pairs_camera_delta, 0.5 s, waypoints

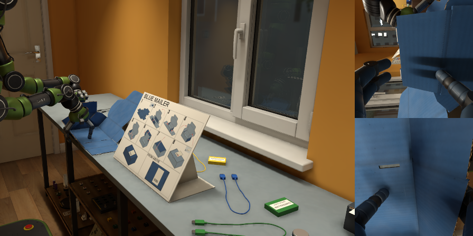R -459 91 1496, -11 92 38, -86 10 -50, 78, tips 0 -48 146, 12 47 146, -12 47 146. L -478 -69 1668, 52 30 -80, 5 92 38, 70, tips 0 44 146, 12 -43 146, -12 -43 146. Base. Camera 533, 2 -96 -28

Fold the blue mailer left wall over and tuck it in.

R: position x=+0 y=+6 z=+4 rotation rx=-3.1 ry=+4.3 rz=+7.0 grip=+4 thumb thumb_x=+0 thumb_y=-5 thumb_z=+1 index index_x=+0 index_y=+0 index_z=+0 middle middle_x=+0 middle_y=+0 middle_z=+0 | L: position x=+33 y=+49 z=+35 rotation rx=+12.0 ry=+3.5 rz=-12.6 grip=+8 thumb thumb_x=+0 thumb_y=+6 thumb_z=+0 index index_x=+0 index_y=-4 index_z=+0 middle middle_x=+0 middle_y=-4 middle_z=+0
